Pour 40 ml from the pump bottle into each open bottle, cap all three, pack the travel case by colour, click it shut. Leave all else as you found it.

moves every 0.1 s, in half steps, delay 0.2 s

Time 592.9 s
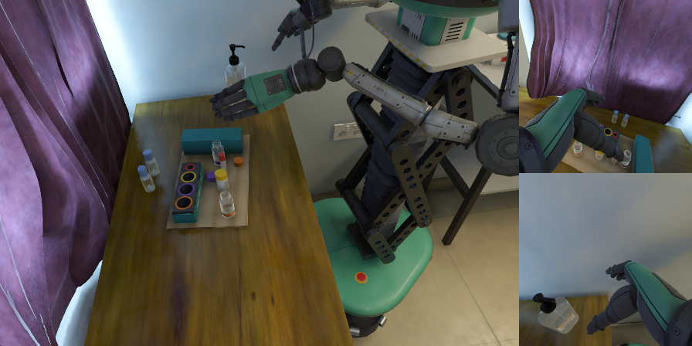C546 R510625519441579514522499597096t515488623i521606624m504606625r487607622l472604602e604597530 L484611420441564549576523561096t515512623i521394624m504394625r487393622l472396602e598600360

hold
B500503500
B500509500
B500518500
B500527500
B500535500
B500542500
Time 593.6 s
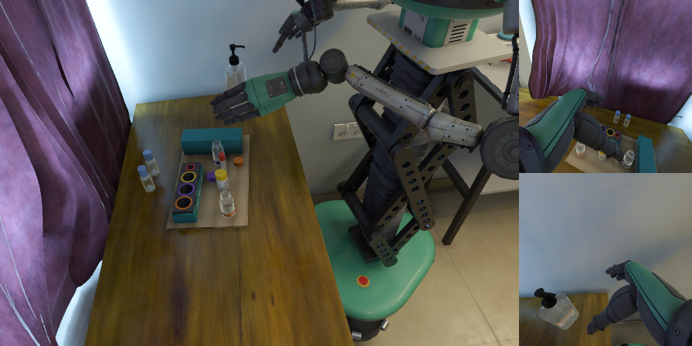C546 R512625513441580514522500597096t515488623i521606624m504606625r487607622l472604602e606597524 L485611414441564549576523561096t515512623i521394624m504394625r487393622l472396602e600600353

B500547500
B500550499
B500551499
B500551500
B500550500
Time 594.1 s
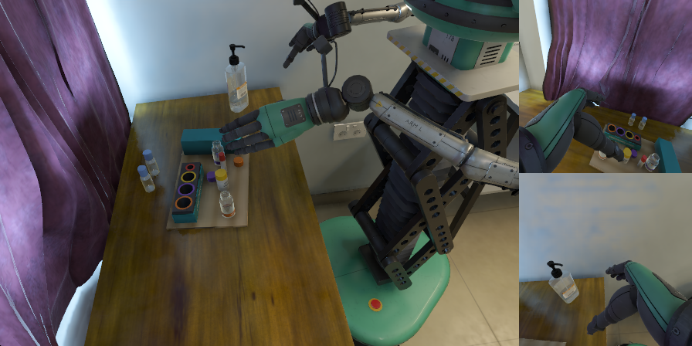C546 R519625487441579514523499597096t515488623i521606624m504606625r487607622l472604602e614597499 L493611389441564549576523561096t515512623i521394624m504394625r487393622l472396602e607600329

B500547500
B500542500
B500536500
B500528500
B500520500
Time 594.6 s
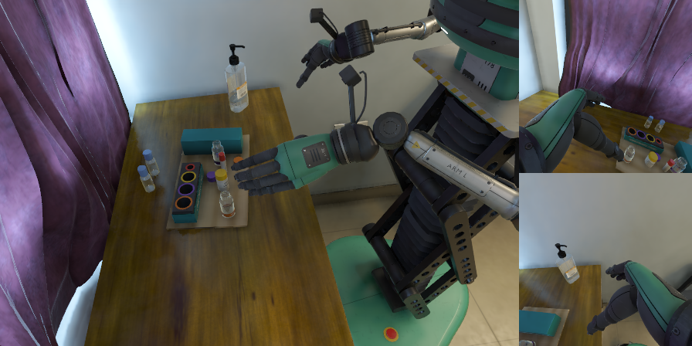C546 R526624463441579515523499597096t515488623i521606624m504606625r487607622l472604602e620597475 L499611365441563550576523561096t515512623i521394624m504394625r487393622l472396602e614600305

B500511500
hold
hold
hold
Rr500499500
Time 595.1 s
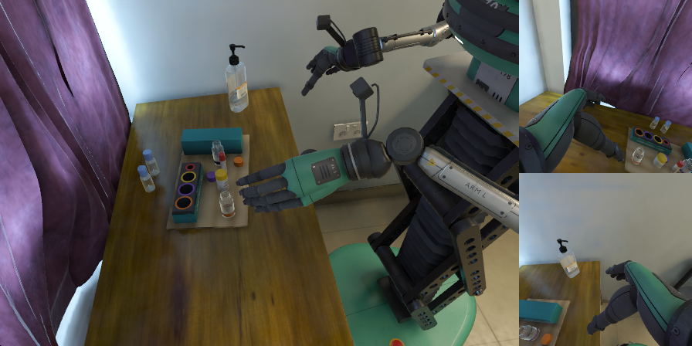C546 R527625458441579514523499597096t515488623i521606624m504606625r487607622l472604602e622597470 L501611360441564549576523561096t515512623i521394624m504394625r487393622l472396602e615600300

Ri501500500m501500500r500482501l500495503
Ri502500500r501452490l503467506
Ri502500500m502500500r502438461l507440489
Rr502456449l507443460
Rr501482461l502470455
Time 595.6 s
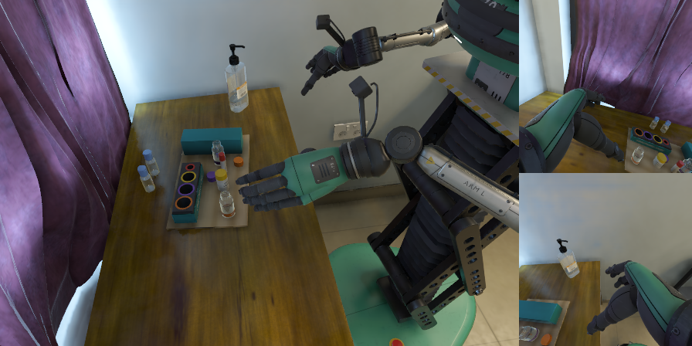C546 R527625458441579514523499597096t515488623i522605624m505606625r488571618l474583609e622597470 L501611360441564549576523561096t515512623i521394624m504394625r487393622l472396602e615600300

Rr501498480l500495471
Rl501501489
R498498499t500502501i501495501m500498500r500500495l501500495 L501498498502500501500t500498501i500502501m500502500r500502500l500501501
R479488500506490493500t500507501i501489501m500492500r500500498e491510487 L504490495510502503500t500496501i500505501m500505500r500505500l500503502
R453478504510478486500t500511501i500487501m500488500e474520482 L505482491517504507500t500496501r500505500
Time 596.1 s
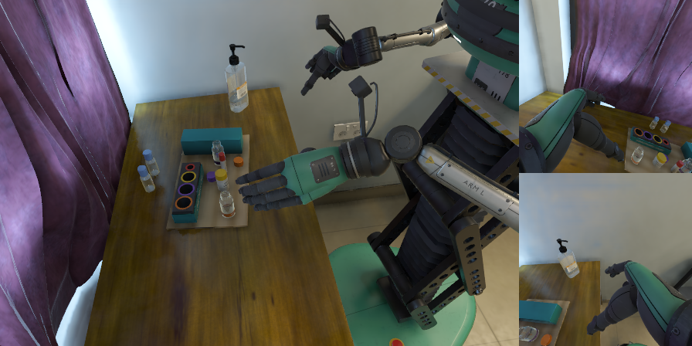C546 R527625459441579514523499597096t515488623i523604625m506606625r490540567l479539561e621597470 L501611360441563550576523561096t515512623i521395624m504394625r487394622l472396602e615600300

R428466507514466479500t500507501i500495500m500488500e452530480 L506480487523504508500t500496501i500502501m500501500l500503502
R409460506520456474500t500505500i500497500m500495500e426532498 L506478487525504509500t500498500i500501500m500502500
R402458495522448473500t500503500i500501500m501500500e401526518 L504478487525504509500i500501500r500501500
R400460485520444472500t500509501i500496500m500498500r500500499l500500499e390516530 L504478487523504508500
R406470465516442471500t500501500i500499500m500498500r500501500l501500500e392506524 L506478487523504508500
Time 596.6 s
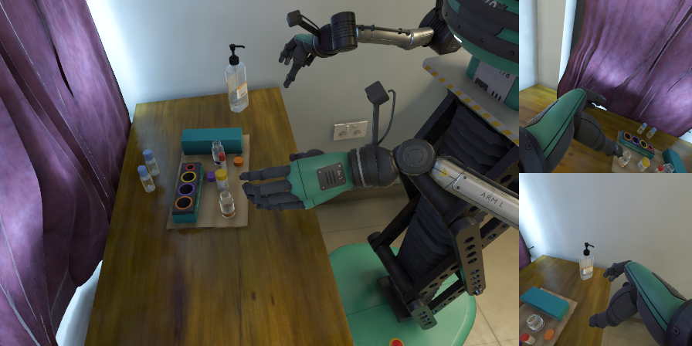C546 R511617459452587510493485599080t515499624i524593626m506593625r490540566l479539560e611603467 L502606358439549562577517562092t515506624i521400626m504399625r488398622l472400605e620598297

R414478445514442473500t500506500i500498500m500497500r500501500e397500513 L508478488525504509500
R425486427511442476500t500514500i499494501m500493500r500500498l500501498e404496500 L506476487525506509500
R431494419507442475500t499500500i500499500m500499500r500499500l499500500e413494492 L506478487525506509500
R432498415505442476500t500495500i500501500m500501500l500500501e415492485 L506478487525504509500
R433498413505444476500t500491499l500500501e415488476 L505478489525504509500
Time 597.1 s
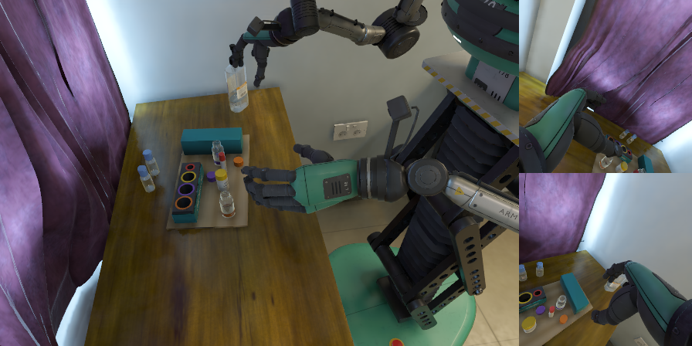C546 R486611443476597501435483574062t515511625i523588626m506588625r490540565l478539558e577604470 L504598354439527575579508561091t515506624i521400625m504400625r488399622l472400605e627596294

R435500413505444476500m500502500e417484471 L505480489525504509500
R436500416504446478500e420478467 L505478489523504508500
R447500429503454482500 L505482489521504508500
R462500444502464486500 L505484491519502507500
R479500465500480492500 L504488495513502506500
